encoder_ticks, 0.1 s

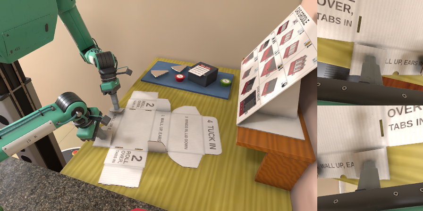R joints 18 40 -52 121 41 -75 51, 414 -114 30, 16 34 -93, 16 -93 -32, 0. L joints 1 22 -40 124 17 -87 60, 389 69 31, 27 -27 -92, 16 -93 32, 0. Torso joints 813. Base. Camera 771 -601 617, -21 76 -61, 96 27 0
2249,2501,1454,3424,2511,1196,2628,0,2058,2297,1593,3464,2245,1056,2727,0,813,0,0,2048

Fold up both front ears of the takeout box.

2254,2486,1439,3419,2477,1173,2639,0,2069,2283,1574,3450,2217,1032,2731,0,813,0,0,2048
